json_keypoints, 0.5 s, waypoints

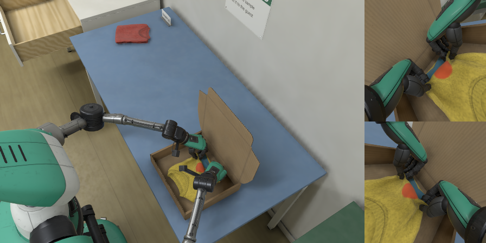R 657 -63 37, 10 11 -99, 88 46 14, 2, tips 16 35 125, 22 52 126, 4 53 125, -12 48 122, -28 49 109. L 663 40 37, 9 -11 -99, -88 45 -13, 1, tips 15 -33 125, 20 -50 125, 3 -49 125, -13 -47 122, -27 -49 109. Base. Camera 245 -504 1194, 31 52 -80, 87 -50 1
{"right": {"points": [645.7, -76.5, 155.4, 647.6, -68.5, 35.1, 667.0, -58.3, 38.2], "thumb": [16.1, 35.3, 124.7], "index": [22.4, 52.3, 126.3], "middle": [3.7, 52.6, 125.0], "ring": [-12.3, 47.6, 121.7], "little": [-27.7, 49.2, 109.3]}, "left": {"points": [652.5, 53.4, 156.1, 654.0, 44.4, 35.9, 672.3, 35.0, 38.7], "thumb": [15.1, -33.4, 124.6], "index": [19.9, -49.6, 125.3], "middle": [3.4, -48.7, 125.2], "ring": [-12.9, -46.8, 121.9], "little": [-27.5, -49.1, 109.4]}, "base": [0.0, 0.0, 0.000]}

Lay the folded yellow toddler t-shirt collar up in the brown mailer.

{"right": {"points": [656.3, -76.6, 151.4, 648.0, -68.9, 31.5, 665.7, -59.7, 32.5], "thumb": [16.9, 54.0, 118.3], "index": [19.9, 38.8, 121.0], "middle": [4.4, 47.9, 122.8], "ring": [-12.7, 47.6, 121.5], "little": [-27.5, 50.0, 109.3]}, "left": {"points": [661.5, 53.3, 152.8, 653.8, 45.2, 32.9, 671.6, 36.1, 34.1], "thumb": [17.1, -51.8, 118.5], "index": [19.5, -37.4, 120.0], "middle": [4.2, -43.6, 122.5], "ring": [-12.7, -47.5, 121.8], "little": [-27.5, -49.0, 109.4]}}
